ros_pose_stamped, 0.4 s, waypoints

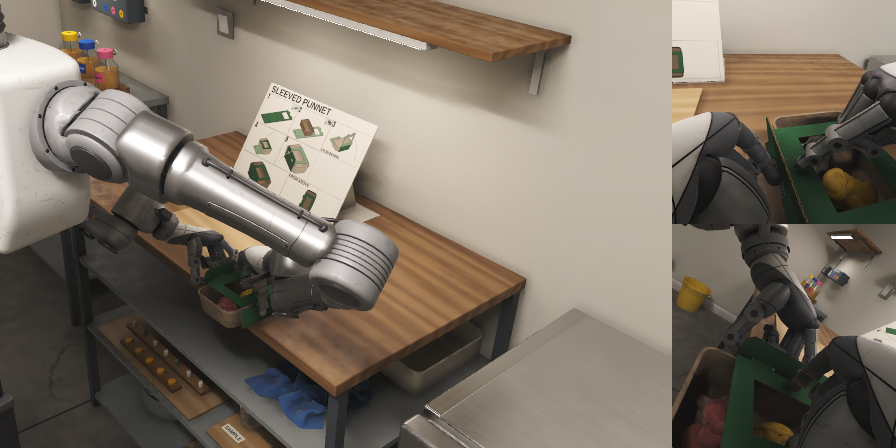R 440 -190 46, 13 27 -95, 43 85 30, 71, tips 9 -8 133, 16 112 134, 7 47 80, -11 44 71. L 442 -108 41, -11 -60 -79, -98 18 1, 29, tips 15 -19 122, 16 -82 123, 7 -47 80, -11 -44 71. Base. Camera -560 -1036 903, 74 48 -47, 57 -82 6
right_pose: {position: {x: 0.4400, y: -0.1903, z: 0.0455}, orientation: {x: 0.227, y: 0.962, z: 0.147, w: 0.034}}
right_gripper: {position: 0.0709}
right_thumb: {thumb_x: 0.0091, thumb_y: -0.0079, thumb_z: 0.1327}
right_index: {index_x: 0.0161, index_y: 0.1118, index_z: 0.1340}
right_middle: {middle_x: 0.0071, middle_y: 0.0467, middle_z: 0.0798}
right_ring: {ring_x: -0.0106, ring_y: 0.0436, ring_z: 0.0714}
left_pose: {position: {x: 0.4415, y: -0.1075, z: 0.0409}, orientation: {x: 0.608, y: -0.725, z: 0.204, w: 0.250}}
left_gripper: {position: 0.0289}
left_thumb: {thumb_x: 0.0146, thumb_y: -0.0193, thumb_z: 0.1221}
left_index: {index_x: 0.0164, index_y: -0.0821, index_z: 0.1234}
left_middle: {middle_x: 0.0065, middle_y: -0.0467, middle_z: 0.0802}
left_ring: {ring_x: -0.0109, ring_y: -0.0436, ring_z: 0.0711}
base: {forward: 0.0000, left: 0.0000, turn_left: 0.000}

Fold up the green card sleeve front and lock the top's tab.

right_pose: {position: {x: 0.4412, y: -0.1870, z: 0.0536}, orientation: {x: 0.226, y: 0.971, z: 0.075, w: 0.018}}
right_gripper: {position: 0.0688}
right_thumb: {thumb_x: 0.0098, thumb_y: -0.0058, thumb_z: 0.1326}
right_index: {index_x: 0.0161, index_y: 0.1128, index_z: 0.1340}
right_middle: {middle_x: 0.0071, middle_y: 0.0467, middle_z: 0.0799}
right_ring: {ring_x: -0.0106, ring_y: 0.0436, ring_z: 0.0715}
left_pose: {position: {x: 0.4418, y: -0.1095, z: 0.0409}, orientation: {x: 0.608, y: -0.725, z: 0.204, w: 0.251}}
left_gripper: {position: 0.0277}
left_thumb: {thumb_x: 0.0144, thumb_y: -0.0199, thumb_z: 0.1220}
left_index: {index_x: 0.0164, index_y: -0.0811, index_z: 0.1234}
left_middle: {middle_x: 0.0065, middle_y: -0.0467, middle_z: 0.0803}
